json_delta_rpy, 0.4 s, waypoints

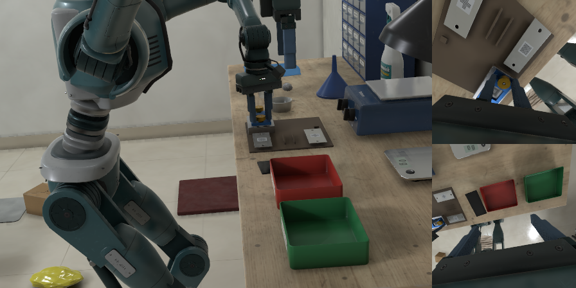R 411 -284 294, 0 0 -100, 0 -100 0, 110. L 376 104 51, 0 -1 -100, -93 -36 0, 34. Base. Camera 292 -1444 549, -2 94 -34, 100 0 -8

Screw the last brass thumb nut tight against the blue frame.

{"right": {"position": {"x": 0.1, "y": -0.1, "z": 0.0}}, "left": {"position": {"x": 0.2, "y": 0.3, "z": 45.1}, "rotation": {"roll": 0.0, "pitch": 0.0, "yaw": 3.8}}}
